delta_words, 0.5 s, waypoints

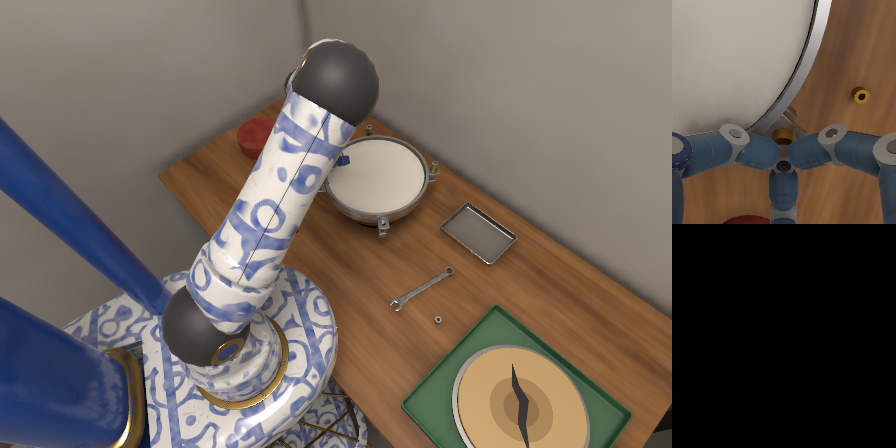R -98 747 632, -1 100 0, -95 -1 -31, 8, tips 0 -12 131, 10 6 131, -11 6 132. Base. Camera 1642, -6 83 55, 100 7 0

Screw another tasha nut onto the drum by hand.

R down 1 near 1 tipnear 1 cw 65 close 8t500504498i494496496m506496496 B500500500
